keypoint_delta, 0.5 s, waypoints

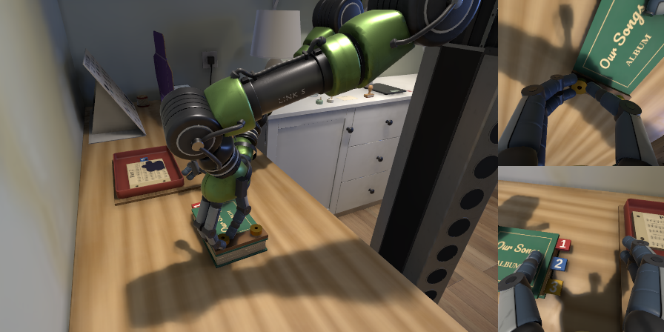R -101 371 586, -68 56 -47, -61 -9 78, 120, tips 0 -69 145, 12 68 147, -12 68 147. L -39 364 409, -6 100 -5, 71 8 70, 12, tips 0 15 144, 12 -14 145, -12 -14 145. Base. Camera 423, 1 47 88, 100 -2 0

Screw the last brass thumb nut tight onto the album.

R504509498486507520506496496t500505501i500500500m500500500 L500500486495499489505501551t500485494i500511496m500513495 B500500500
